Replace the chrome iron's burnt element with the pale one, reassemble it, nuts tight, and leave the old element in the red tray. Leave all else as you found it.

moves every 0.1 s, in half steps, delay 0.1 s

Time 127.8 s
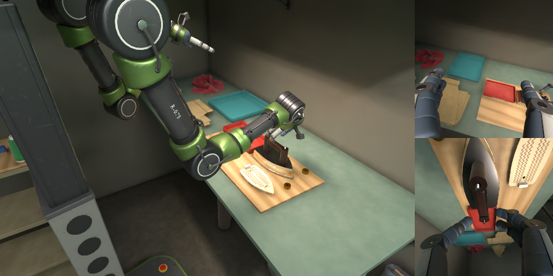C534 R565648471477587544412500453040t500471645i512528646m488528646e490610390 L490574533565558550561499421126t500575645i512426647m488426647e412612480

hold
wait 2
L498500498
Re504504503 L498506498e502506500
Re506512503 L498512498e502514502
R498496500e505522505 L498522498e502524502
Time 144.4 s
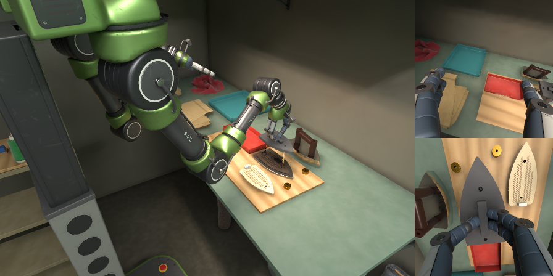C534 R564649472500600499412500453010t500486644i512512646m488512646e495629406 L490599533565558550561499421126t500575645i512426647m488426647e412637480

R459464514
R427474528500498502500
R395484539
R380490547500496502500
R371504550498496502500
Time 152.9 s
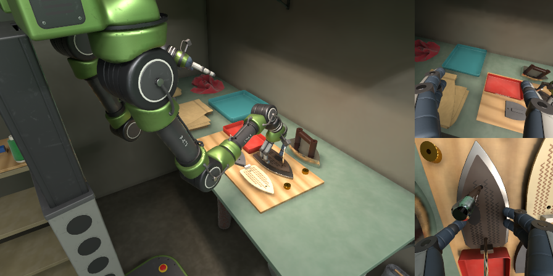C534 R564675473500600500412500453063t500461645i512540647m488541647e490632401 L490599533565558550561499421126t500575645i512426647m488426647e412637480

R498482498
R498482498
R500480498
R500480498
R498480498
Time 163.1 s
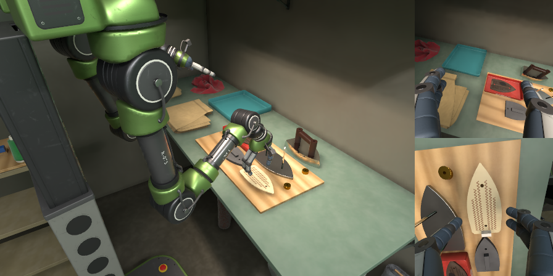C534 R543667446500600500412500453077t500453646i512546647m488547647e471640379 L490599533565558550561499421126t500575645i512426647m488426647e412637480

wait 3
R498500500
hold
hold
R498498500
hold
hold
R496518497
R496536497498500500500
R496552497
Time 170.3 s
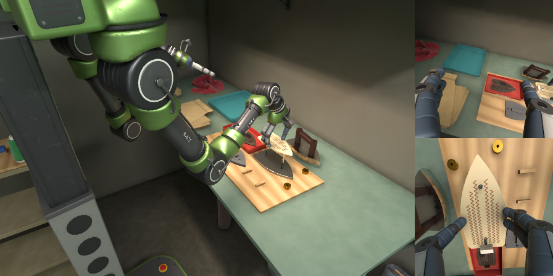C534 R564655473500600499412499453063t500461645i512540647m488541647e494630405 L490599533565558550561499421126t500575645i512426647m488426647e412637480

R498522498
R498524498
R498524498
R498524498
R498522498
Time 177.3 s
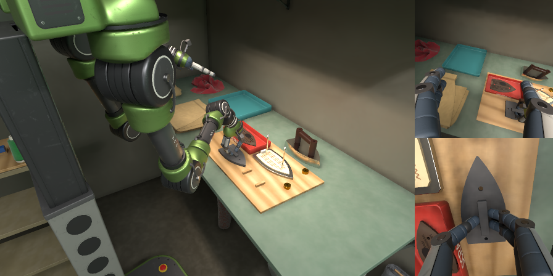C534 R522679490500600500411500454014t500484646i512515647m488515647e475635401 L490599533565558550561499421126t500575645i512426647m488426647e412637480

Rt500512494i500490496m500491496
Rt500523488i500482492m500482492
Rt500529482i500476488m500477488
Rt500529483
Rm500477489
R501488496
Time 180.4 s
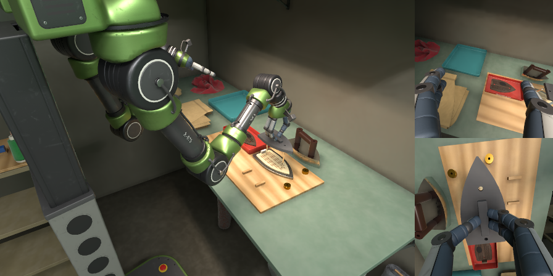C534 R563646469498600498411497454010t500487644i512513646m488513646e495630405 L490599533565558550561499421126t500575645i512426647m488426647e412637480

R504494515500500500500
hold
hold
hold
hold
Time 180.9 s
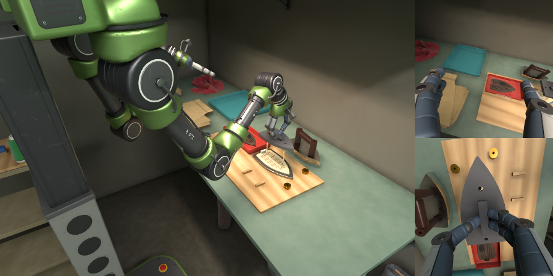C534 R565647472497600498411496454010t500487644i512513646m488513646e497628408 L490599533565558550561499421126t500575645i512426647m488426647e412637479

R498496500
R498500498
R498504498
R498504498m500476488
R498504498
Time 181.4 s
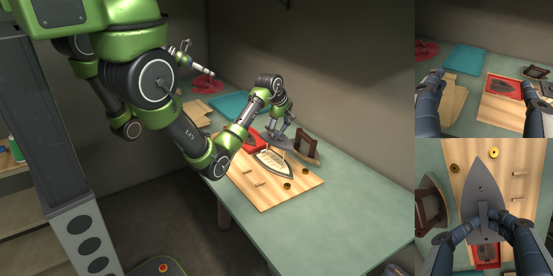C534 R565648472497600498411496454010t500487644i512513646m488513646e497628408 L490599533565558550561499421126t500575645i512426647m488426647e412637480

R498504498
hold
hold
hold
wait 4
R496492497
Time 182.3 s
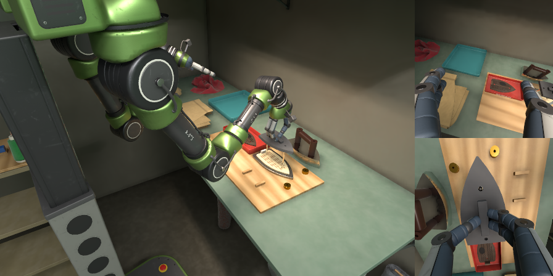C534 R565650472497600498411496454010t500487644i512513646m488513646e496628407 L490599533565558550561499421126t500575645i512426647m488426647e412637480

hold
Rt500527486i500475487
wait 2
R498496500500500502500
R498502500
R498506500
R498506498
hold
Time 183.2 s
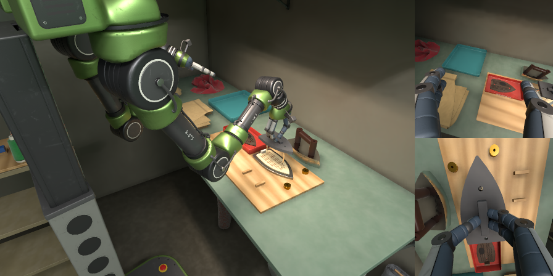C534 R565651472496600498411496454010t500487645i512513646m488513646e496628407 L490599533565558550561499421126t500575645i512426647m488426647e412637480

hold
hold
hold
R496504497
R496514497
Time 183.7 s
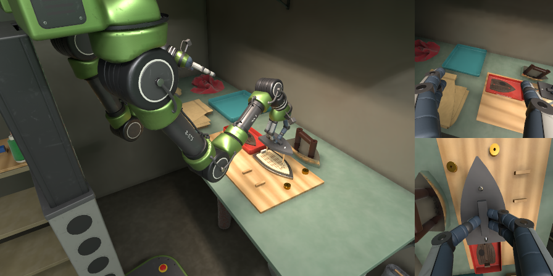C534 R565652472496600498411495454010t500487645i512513646m488513646e496628407 L490599533565558550561499421126t500575645i512426647m488426647e412637480

R496524497
R498526498
R498528498
R498528498
R498528500
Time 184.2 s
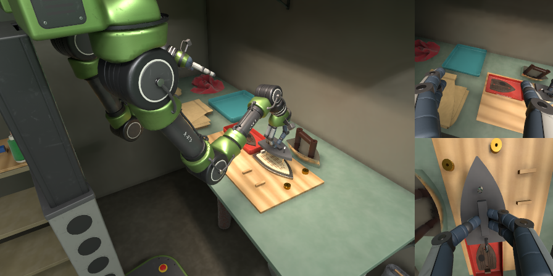C534 R564659472496600497411495454010t500486645i512513646m488513646e495630405 L490599533565558550561499421126t500575645i512426647m488426647e412637480

R498530500
R496530497
R496528497
R498528498
R498528498
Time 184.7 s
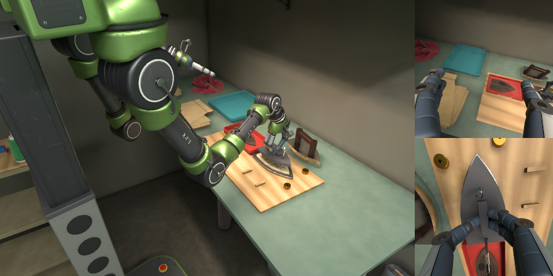C534 R564667472496600497411495454010t500486645i512513646m488513646e493631404 L490599533565558550561499421126t500575645i512426647m488426647e412637480

R498528498
R498526498
R498520500
R498520500t500520490i500481491m500481491
R498512498t500507497i500493497m500493497
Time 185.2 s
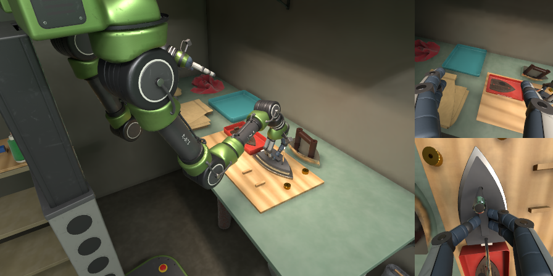C534 R564674472496600497411495454010t500486645i512513646m488513646e492631403 L490599533565558550561499421126t500575645i512426647m488426647e412637480

Rt500499500i500501500m500501500
Rt500498500i500502500m500502500
R496498497500498500500t500497500i500503500m500503500
Rt500497500i500504500m500504500
Rt500492500i500507500m500507500
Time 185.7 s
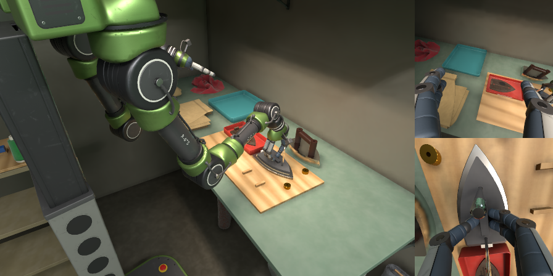C534 R564675472496600498411496454016t500483645i512516647m488516646e492631403 L490599533565558550561499421126t500575645i512426647m488426647e412637479

Rt500494500
hold
Ri500502500
Rt500499501
hold
Rt500499501
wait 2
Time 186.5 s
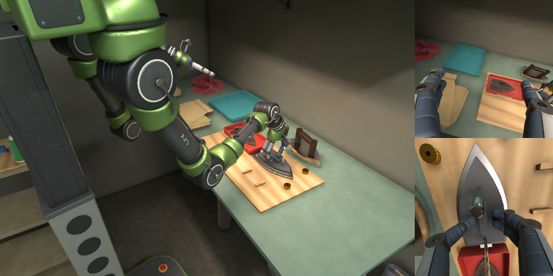C534 R564675472496600498412496453029t500476646i512523647m488523647e492631403 L490599533565558550561499421126t500575645i512426647m488426647e412637480

R500478498t500493500i500505500m500505500
R504456501504502501500t500492500
R525434510516506504500t500495500
R550430519527510508500t500499500
R576438531537512510500i500501500m500501500
R595450540541514512500t500501500
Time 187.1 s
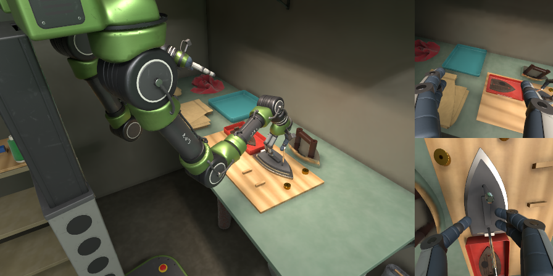C534 R568666474494600505410497456041t500470646i512527647m488527647e495630404 L490599533565558550561499421126t500575645i512426647m488426647e412637480

R606462546541514512500
R610466549541514512500
R612470551539512512500
R608472550535512511500
R589476541529510510500
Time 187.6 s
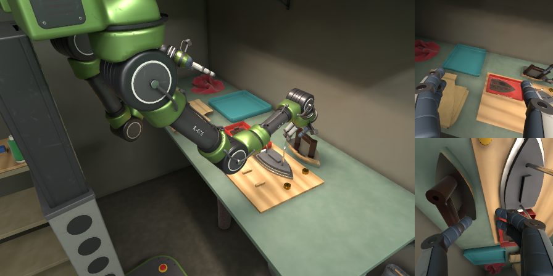C534 R589658485487593534407500464040t500471646i512528647m488528647e511620408 L490599533565558550561499421126t500575645i512426647m488426647e412637480

R566480530521508507500
R538486516
R517492507506502501500
hold
hold
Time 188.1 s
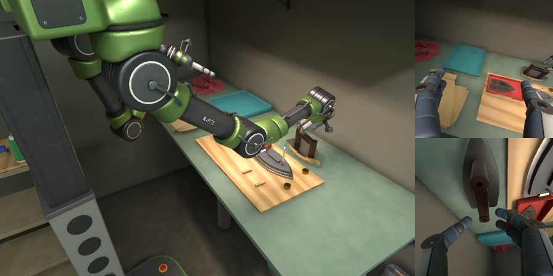C534 R603654492484587547405499469040t500471646i512528647m488528647e523610412 L490599533565558550561499421126t500575645i512426647m488426647e412637479

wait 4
R498498500
hold
R498498500
hold
hold
R496516499
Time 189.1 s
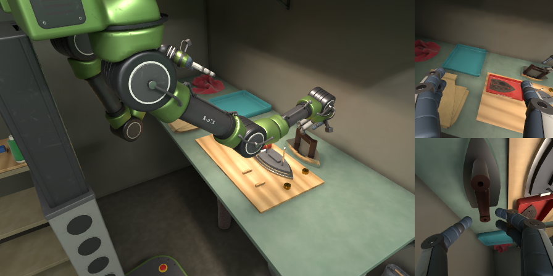C534 R603655492484587547405500469040t500471646i512528647m488528647e523609412 L490599533565558550561499421126t500575645i512426647m488426647e412637479

R496534499
R494548499
R496548499
R496540499
R498530500t500505500i500495500m500496500
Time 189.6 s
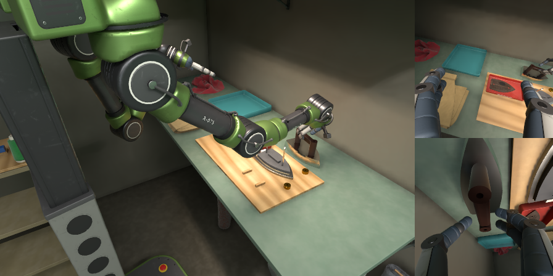C534 R603662492484587547405500469040t500471646i512528647m488528647e523610412 L490599533565558550561499421126t500575645i512426647m488426647e412637480

Rt500513500i500488500m500488500
R498506498t500513500i500488500m500488500
Rt500504499i500497499m500497499
Rt500512494i500490496m500491496
Rt500524488i500482492m500482492
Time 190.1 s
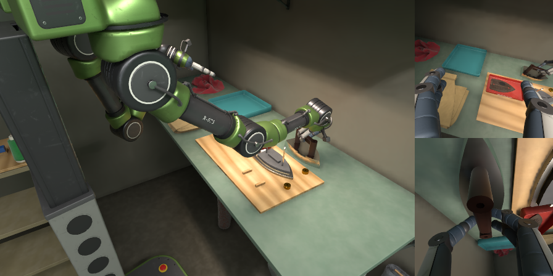C534 R603665492484587547405500469024t500479646i512520647m488520647e523609412 L490599533565558550561499421126t500575645i512426647m488426647e412637480

Rt500530484i500476490m500477490
Rt500528485
hold
Rt500527486
hold
hold
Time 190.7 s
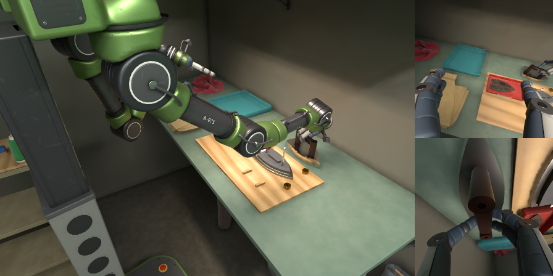C534 R603666492484587547405499469020t500482644i512519646m488519646e523609412 L490599533565558550561499421126t500575645i512426647m488426647e412637480

hold
hold
R496494497
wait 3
R498476498
R499452496
R504422488500494498500
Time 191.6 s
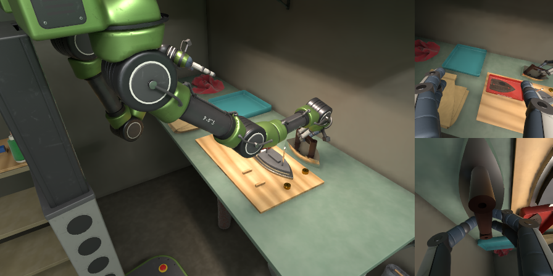C534 R603664492484587547405500469020t500482644i512519646m488519646e523610412 L490599533565558550561499421126t500575645i512426647m488426647e412637479

R508402475500488498500
R516388460500484498500
R521386451500482500500
R524388447500482500500
R522394447500484500500
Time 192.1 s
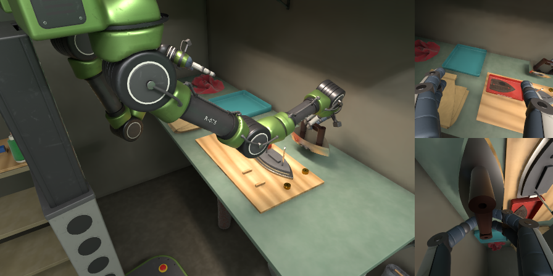C534 R606644486481587546408501460020t500482644i512519646m488519646e525608410 L490599533565558550561499421126t500575645i512426647m488426647e412637480

R517412454500488500500
R513432466500490502500
R505460479
R501476490
hold
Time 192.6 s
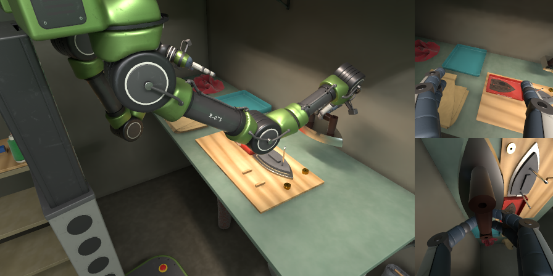C534 R609629478477587544412500453020t500482644i512519646m488519646e532603407 L490599533565558550561499421126t500575645i512426647m488426647e412637479

Rt500526487i500476489
hold
hold
R473496494
R447496492
R417498488
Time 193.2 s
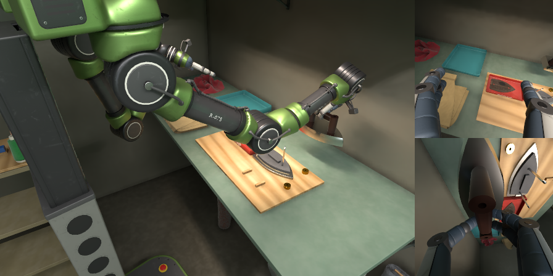C534 R609629478476587544412500453020t500482644i512519646m488519646e531603407 L490599533565558550561499421126t500575645i512426647m488426647e412637479

R397496485
R387496483500498502500
R383496483
R383496483
R383498483500498502500
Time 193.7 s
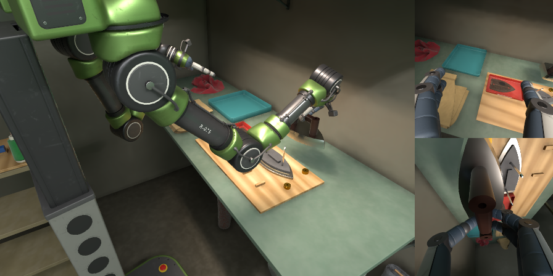C534 R589629475476587544412500453020t500482644i512519646m488519646e518618404 L490599533565558550561499421126t500575645i512426647m488426647e412637480

R387498485
R397502485500498502500
R427516489
R458532494
R484544498
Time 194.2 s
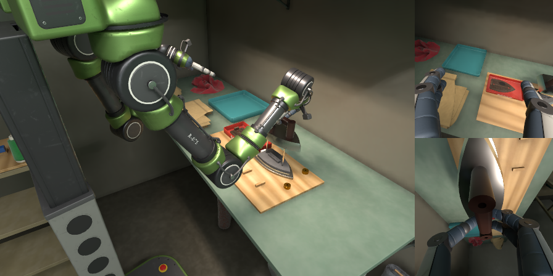C534 R567630472475587544412499452020t500482644i512519646m488519646e504628399 L490599533565558550561499421126t500575645i512426647m488426647e412637480

R496546497
R498530498500500502500
R498514498
R498500498500500500500
hold
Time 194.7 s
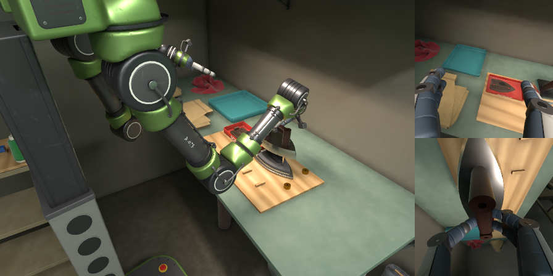C534 R565638472474586543412498452020t500482644i512519646m488519646e500630397 L490599533565558550561499421126t500575645i512426647m488426647e412637480

R498496498
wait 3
R498498498
hold
hold
R498500498
